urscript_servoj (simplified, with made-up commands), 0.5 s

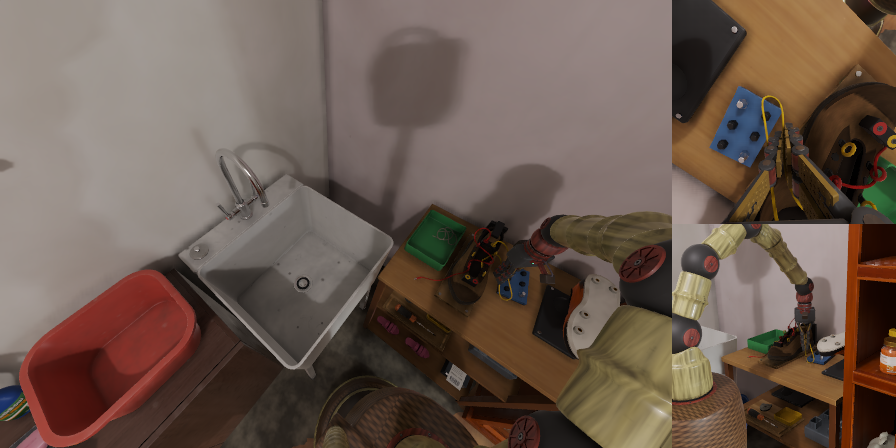R joints -1 26 22 87 0 45 -41, 652 6 66, 0 -1 -100, -66 75 -1, 1. Torso joints 160. Base. Head 39 54. Camera 36 237 841, 46 37 -81, 62 -78 0
servoj([-0.0107, 0.4579, 0.3838, 1.5129, -0.0062, 0.7781, -0.7102])
rq_move(252)
set_torso([0.160])
set_base([0.000, 0.000, 0.0000])
set_head([0.6741, 0.9407])

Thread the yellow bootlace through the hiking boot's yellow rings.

servoj([0.0012, 0.4055, 0.4055, 1.5750, -0.0061, 0.7466, -0.7219])
rq_move(255)
set_base([0.000, 0.000, -0.0004])
set_head([0.6725, 0.9414])
